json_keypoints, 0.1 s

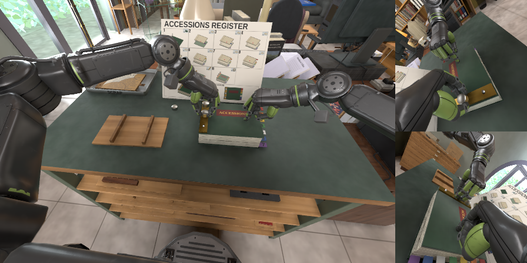R 496 -115 68, 8 35 -93, 20 91 36, 0, tips 21 44 80, 16 52 126, 6 44 75, -10 40 66, -20 34 61. L 493 34 82, 0 1 -100, -18 98 1, 15, tips 15 -33 124, 25 -61 125, 5 -65 125, -10 -42 56, -22 -41 52. Base. Head 7 49. Camera 99 9 435, 65 8 -75, 12 -99 0
{"right": {"points": [486.8, -156.6, 180.3, 493.8, -123.9, 64.6, 497.8, -105.7, 71.7], "thumb": [21.1, 44.1, 80.2], "index": [16.4, 52.3, 125.8], "middle": [6.0, 43.6, 74.6], "ring": [-10.3, 39.9, 65.9], "little": [-20.5, 34.3, 60.8]}, "left": {"points": [493.3, 33.7, 201.5, 490.3, 51.8, 81.6, 496.7, 17.0, 81.4], "thumb": [15.4, -32.7, 123.7], "index": [24.8, -61.3, 125.5], "middle": [5.5, -64.9, 125.4], "ring": [-10.0, -42.0, 56.2], "little": [-21.6, -41.1, 51.6]}, "base": [0.0, 0.0, 0.000], "head": [0.120, 0.852]}

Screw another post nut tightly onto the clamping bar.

{"right": {"points": [486.7, -156.3, 170.6, 492.7, -125.3, 54.4, 496.6, -106.9, 61.2], "thumb": [21.0, 43.9, 79.9], "index": [17.0, 47.8, 124.8], "middle": [5.8, 43.1, 74.0], "ring": [-10.1, 40.1, 66.3], "little": [-20.2, 34.2, 60.8]}, "left": {"points": [496.1, 35.5, 202.6, 497.9, 46.0, 82.7, 493.0, 26.1, 82.6], "thumb": [15.0, -45.0, 119.8], "index": [22.7, -52.5, 122.7], "middle": [5.5, -55.7, 122.3], "ring": [-10.0, -42.6, 55.5], "little": [-21.4, -41.6, 51.1]}, "base": [0.0, 0.1, 0.000]}
